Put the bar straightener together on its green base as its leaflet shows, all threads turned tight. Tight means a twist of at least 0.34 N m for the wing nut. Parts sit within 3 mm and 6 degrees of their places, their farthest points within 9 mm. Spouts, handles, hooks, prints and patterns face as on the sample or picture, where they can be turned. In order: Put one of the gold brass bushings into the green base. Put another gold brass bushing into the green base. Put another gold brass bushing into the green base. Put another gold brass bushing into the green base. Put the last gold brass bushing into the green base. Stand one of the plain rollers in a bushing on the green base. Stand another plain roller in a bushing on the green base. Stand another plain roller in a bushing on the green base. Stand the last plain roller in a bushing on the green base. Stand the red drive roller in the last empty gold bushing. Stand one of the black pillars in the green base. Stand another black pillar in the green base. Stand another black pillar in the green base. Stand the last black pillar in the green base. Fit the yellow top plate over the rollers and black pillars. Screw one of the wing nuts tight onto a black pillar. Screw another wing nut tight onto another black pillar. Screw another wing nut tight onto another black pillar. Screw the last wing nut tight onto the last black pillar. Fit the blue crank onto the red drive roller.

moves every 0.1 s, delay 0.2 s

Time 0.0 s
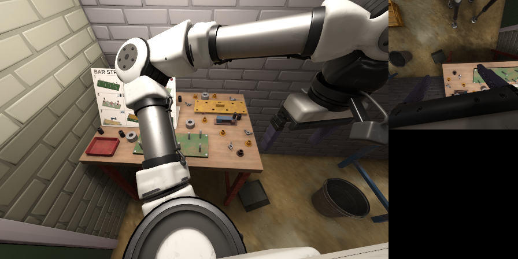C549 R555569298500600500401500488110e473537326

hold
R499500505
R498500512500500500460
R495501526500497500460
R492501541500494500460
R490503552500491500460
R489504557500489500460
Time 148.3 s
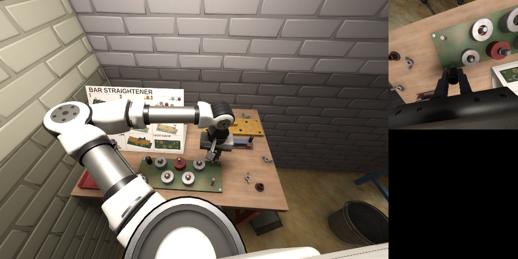C549 R519630326500600500401500512022e431563308

R503507501
R503509501
R501509501
R500512500
R500517500
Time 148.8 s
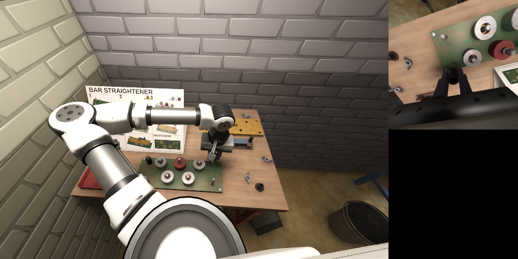C549 R520634326500600500401500512022e432565309

R500523500
R500526500
R500525500
R500520500
R500514500
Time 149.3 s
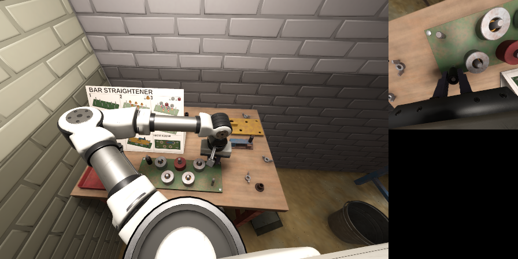C549 R520645326500600500401500511022e433570310

R500508500
hold
hold
R500501500500500500511
hold
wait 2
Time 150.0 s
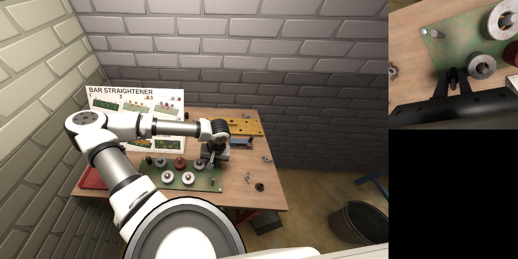C549 R520649326500600500401500511022e433572311

hold
hold
R500498499
R500493499
R500485500
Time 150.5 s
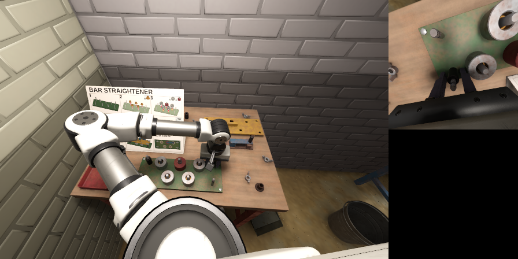C549 R520649326500600500401500511033e433572311

R500471501
R500458501500499500514e498480495
R501451505501494500500e498478495
R502451510503489500500
R505458519504485500500
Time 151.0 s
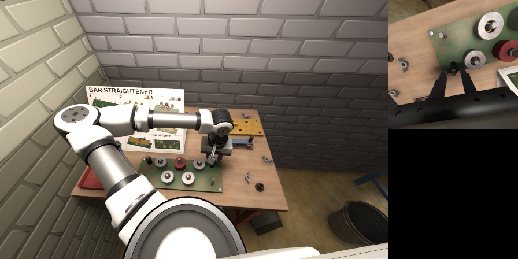C549 R520633327500600500400500509033e432564309

R507467527505482500500
R508479535505481501500
R508488540506481501500
R506495542506481501500
R502499543505481501500
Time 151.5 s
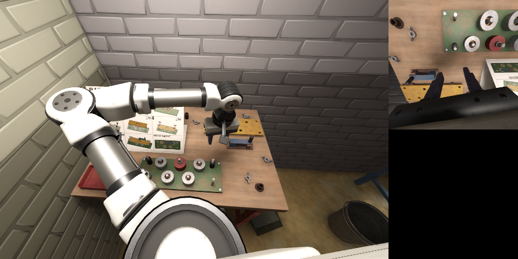C549 R524618341498600509402500478047e438555312

R495500543505482502500
R490500543505482503500
R486500541505481503500
R483500540505481503500
R481499539505482503500
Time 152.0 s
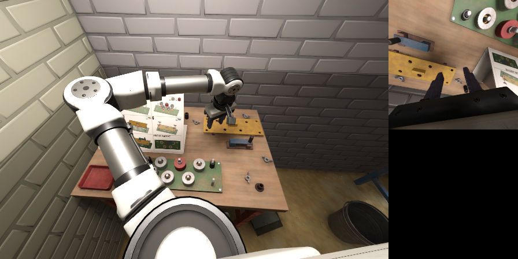C549 R522618360491599515413500451047e444553316

R479499538505482504500
R477499537505481504500
R475500536504481504500
R475500535504482504500
R475501535504482505500
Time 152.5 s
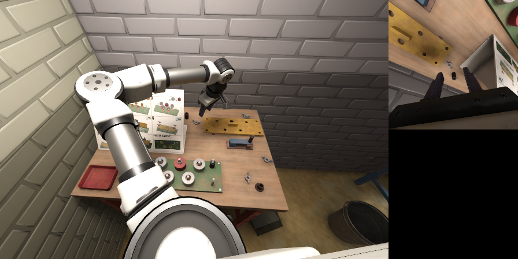C549 R511618380480596517434500425047e448551319

R475503535503482505500
R476506534503482505500
R476511533502484504500
R478516531502486504500
R484518522501491502500
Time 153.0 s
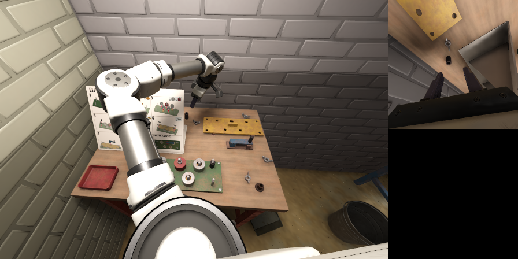C549 R499619398467593513462500408047e455553324

R493516511501496501500
R498510503
R500503501
hold
hold
